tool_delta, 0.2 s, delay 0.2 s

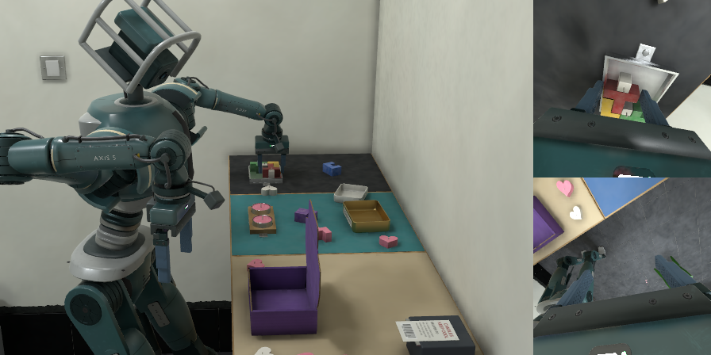R -163 628 1230, 0 100 0, -21 0 -98, 110. L 18 894 2427, -1 98 21, -100 0 -5, 64. Base. Camera 929, 0 36 93, 100 0 0

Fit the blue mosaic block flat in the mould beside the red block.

R500500500 L491499461500501499500 B500500500
